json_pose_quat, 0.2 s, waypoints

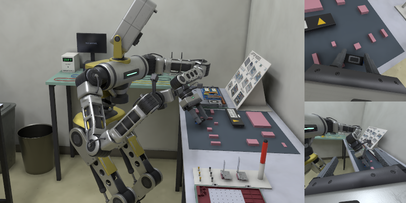R 367 -81 1008, -22 97 -8, 90 23 36, 110. L 440 119 847, 69 -5 -72, -7 -100 0, 53. Base. Camera 1055 -1197 1415, -54 78 -32, 82 57 2
{"right": {"position": [0.367, -0.081, 1.008], "rotation": [0.442, -0.346, -0.650, -0.513], "gripper": 0.110}, "left": {"position": [0.440, 0.119, 0.847], "rotation": [0.011, 0.926, -0.033, 0.375], "gripper": 0.053}, "base": [0.000, 0.000, 0.000]}

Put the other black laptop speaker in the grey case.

{"left": {"position": [0.434, 0.132, 0.854], "rotation": [0.015, 0.925, -0.037, 0.378], "gripper": 0.050}}
